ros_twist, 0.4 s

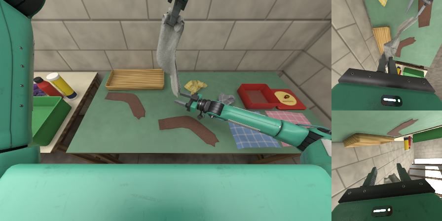R 574 -81 167, 52 84 -15, -85 52 -1, 59. L 591 -29 541, 45 22 -87, -87 34 -36, 8. Base. Head 0 54. Camera 128 -2 661, 58 0 -81, 0 -100 0

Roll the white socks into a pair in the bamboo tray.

right_twist: {linear: {x: 0.000, y: 0.000, z: 0.000}, angular: {x: 0.00, y: 0.00, z: 0.00}}
right_gripper: {position: 0.059}
left_twist: {linear: {x: 0.012, y: 0.000, z: 0.000}, angular: {x: 0.20, y: 0.06, z: 0.15}}
left_gripper: {position: 0.005}
cmd_vel: {linear: {x: 0.000, y: 0.000}, angular: {z: 0.000}}
head: {pan: 0.00, tilt: 0.00}
